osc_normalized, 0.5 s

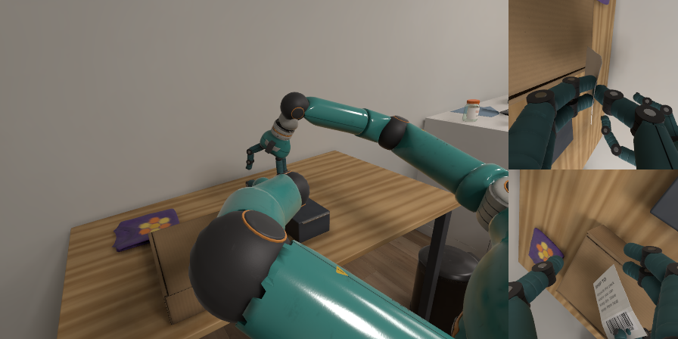R 682 -231 1009, 50 2 -87, -87 -3 -50, 66, tips 0 -42 146, 12 41 147, -12 41 147. L 639 -103 991, 73 -46 -50, 42 -27 87, 0, tips 0 8 145, 12 -4 146, -12 -6 146. Base. Camera 248 439 1362, 52 -76 -39, -84 -53 -9

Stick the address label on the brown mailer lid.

[0.247, 0.275, -0.050, 0.009, -0.061, 0.079, -0.05, 0.000, 0.000, 0.000, 0.000, 0.000, 0.000, 0.000, 0.000, 0.000, 0.153, 0.184, -0.005, -0.001, 0.001, -0.015, 0.99, 0.000, 0.000, 0.000, 0.000, 0.000, 0.000, 0.000, 0.000, 0.000, 0.000, 0.000, 0.000]
